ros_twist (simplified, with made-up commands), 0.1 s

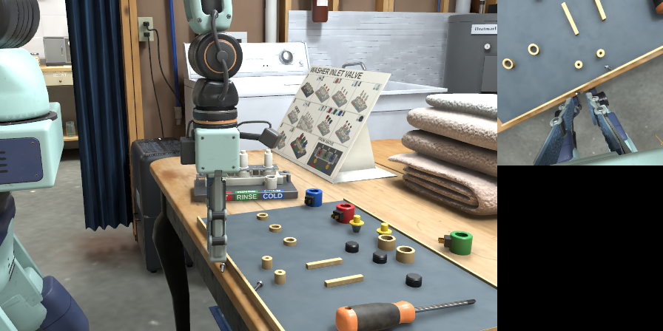R 321 -76 807, -1 0 -100, -16 -99 1, 30. Camera 160 -765 1112, 28 93 -25, 96 -29 0

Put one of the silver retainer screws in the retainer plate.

twist: {linear: {x: -0.009, y: 0.002, z: -0.031}, angular: {x: 0.00, y: 0.00, z: 0.00}}
gripper: {position: 0.026}
